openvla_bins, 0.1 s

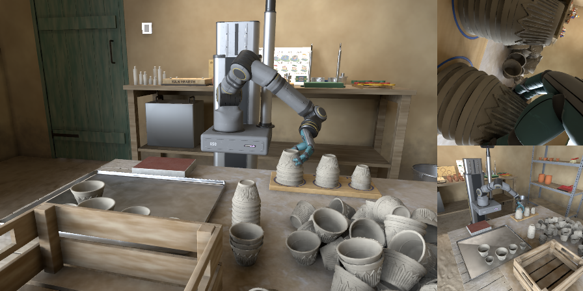R 238 42 983, -80 59 -10, 29 25 -92, 62, tips 13 3 105, 18 79 106, 3 76 106. Base. Camera 379, 0 -97 -25

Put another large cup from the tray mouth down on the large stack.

128 128 128 128 128 128 195 128 117 128 129 136 127 128 132 128 128 128 128
